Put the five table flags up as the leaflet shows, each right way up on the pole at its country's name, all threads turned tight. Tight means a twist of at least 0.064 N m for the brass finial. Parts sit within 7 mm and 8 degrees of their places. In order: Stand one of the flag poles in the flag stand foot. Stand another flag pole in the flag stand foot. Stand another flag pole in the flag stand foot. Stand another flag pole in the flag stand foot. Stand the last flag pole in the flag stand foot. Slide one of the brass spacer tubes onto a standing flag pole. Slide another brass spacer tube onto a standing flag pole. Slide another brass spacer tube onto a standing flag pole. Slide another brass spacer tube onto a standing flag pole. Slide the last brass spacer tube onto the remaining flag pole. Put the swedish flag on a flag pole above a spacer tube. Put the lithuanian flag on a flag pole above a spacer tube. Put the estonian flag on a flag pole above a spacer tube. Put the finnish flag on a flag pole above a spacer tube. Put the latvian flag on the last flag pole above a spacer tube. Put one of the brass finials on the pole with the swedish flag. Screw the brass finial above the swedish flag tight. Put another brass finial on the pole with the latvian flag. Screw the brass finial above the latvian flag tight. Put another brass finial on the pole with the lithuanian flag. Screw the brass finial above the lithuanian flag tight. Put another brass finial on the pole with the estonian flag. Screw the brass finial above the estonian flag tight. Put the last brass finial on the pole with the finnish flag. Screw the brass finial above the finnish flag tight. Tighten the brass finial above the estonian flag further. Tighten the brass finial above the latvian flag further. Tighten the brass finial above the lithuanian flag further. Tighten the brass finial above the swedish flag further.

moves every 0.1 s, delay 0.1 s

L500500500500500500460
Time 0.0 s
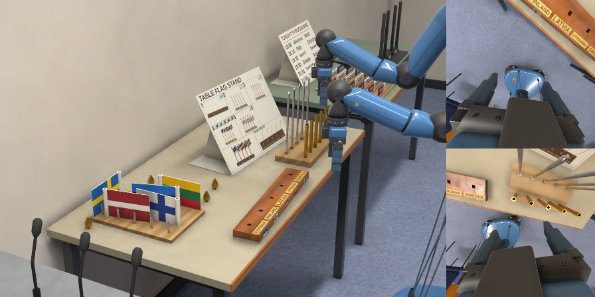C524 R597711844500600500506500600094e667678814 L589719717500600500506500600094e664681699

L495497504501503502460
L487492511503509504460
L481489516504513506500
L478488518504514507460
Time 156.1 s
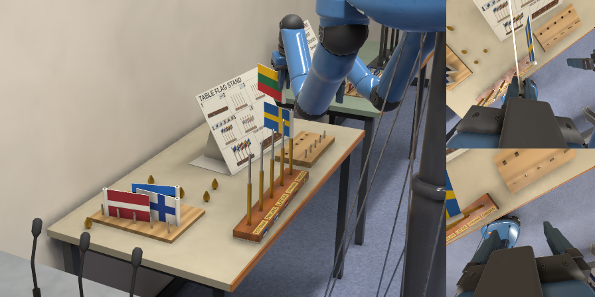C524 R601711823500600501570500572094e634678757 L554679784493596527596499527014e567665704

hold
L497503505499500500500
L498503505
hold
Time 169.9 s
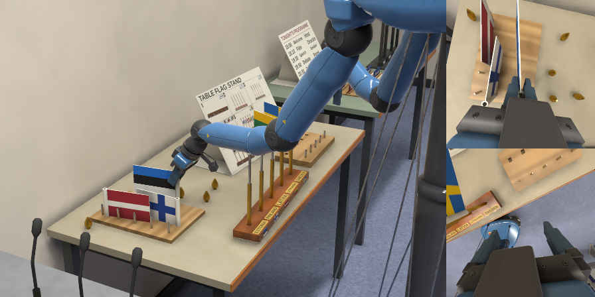C524 R599711821500600500569500573094e634678754 L462743738456586524548500588014e544675671

L520461493500506500500
L529462488500509500500
L534464486500511499500
L536467485500512499500
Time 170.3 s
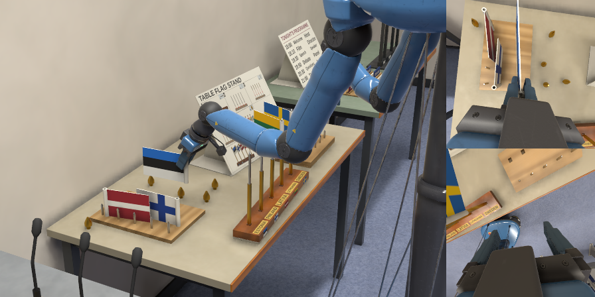C524 R599711822500600500569500573094e634678754 L471726735459587529557500582014e552680664

L536468485500513500500
L536469485500513500500
L536469485499514500500
L537469484499515499500
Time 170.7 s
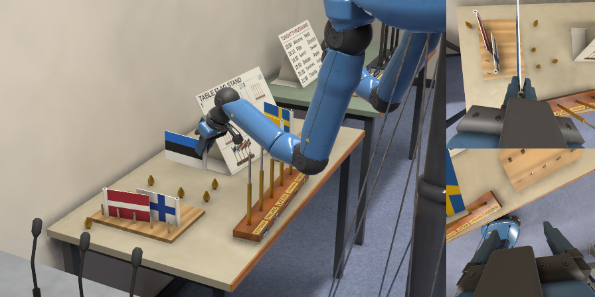C524 R599711822500600500569500573094e634678754 L488712728466587536572499569014e562685655

L538469484500515499500
L538469483501515500500
L537470483500515500500
L538471483500516500500
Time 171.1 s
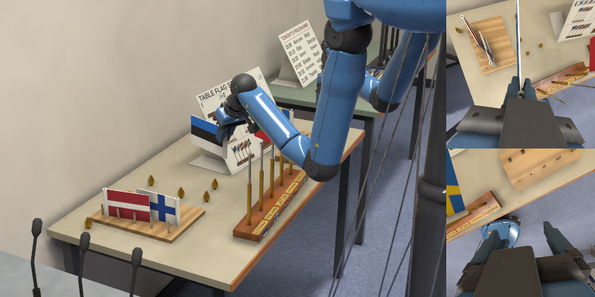C524 R599711822500600500569500573094e634678754 L504698721475587543586500551014e569687648

L538474483500516500500
L532481485500513499500
L525487489500510499500
L514494494
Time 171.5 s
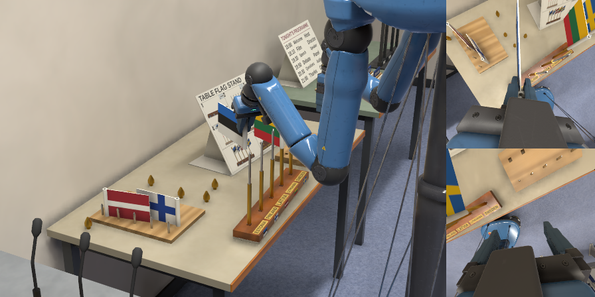C524 R599711821500600500569500573094e634678754 L520687714484587548595499532014e573687644

L504499498500502500500
hold
hold
hold
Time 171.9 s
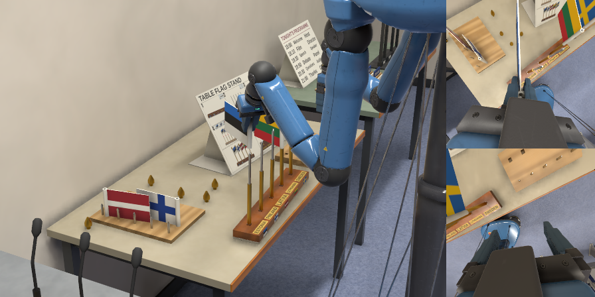C524 R599711822500600500569500573094e634678754 L522687713486587548596499529014e575687643

hold
L500500500499497500500
L500501500499494499500
L500501500499492499500
